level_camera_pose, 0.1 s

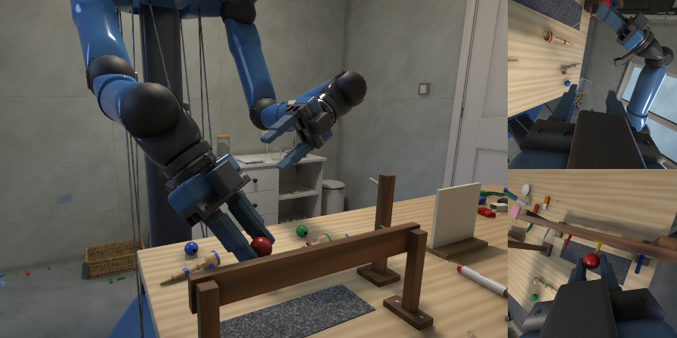R 2 185 383, 61 78 -13, -54 29 -79, 28. L 45 89 602, -72 55 -43, -48 -83 -27, 56. Base. Camera 320, 0 20 98, 100 0 0
R501546346561578487446529421028 L511522400428555457452417473056 B500500500

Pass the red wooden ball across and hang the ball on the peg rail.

R501547345561578487446529421000
